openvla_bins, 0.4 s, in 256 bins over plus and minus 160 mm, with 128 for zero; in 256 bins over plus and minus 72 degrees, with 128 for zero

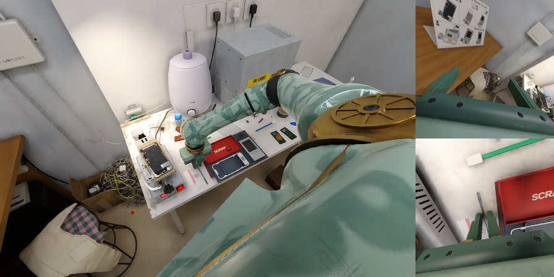R -44 108 739, 1 63 78, 88 -37 29, 13. L -450 472 146, -62 -27 74, 57 -80 18, 110. Base. Head -46 51. Camera 656, 0 -63 -78

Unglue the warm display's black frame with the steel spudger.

128 128 128 128 128 128 0 128 128 128 128 128 128 255 128 128 128 128 128
